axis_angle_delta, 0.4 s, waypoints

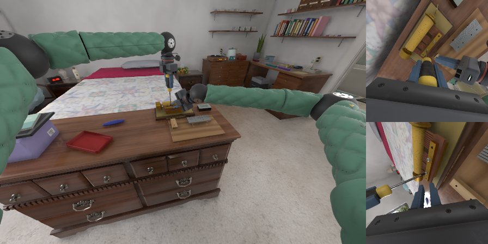R 804 -22 114, 60 56 -58, -42 -40 -82, 14. L 857 0 218, 0 0 -100, -82 -57 0, 29. Base. Head -6 35. Camera 144 -9 461, 81 -8 -58, -10 -100 0

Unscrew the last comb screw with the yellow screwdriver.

right position: 0.0 0.0 0.0
left position: 0.0 0.0 0.0; rotation: 0.00 0.00 -1.00 49.7; gripper: 0.0
base: 0.0 0.0 0.0
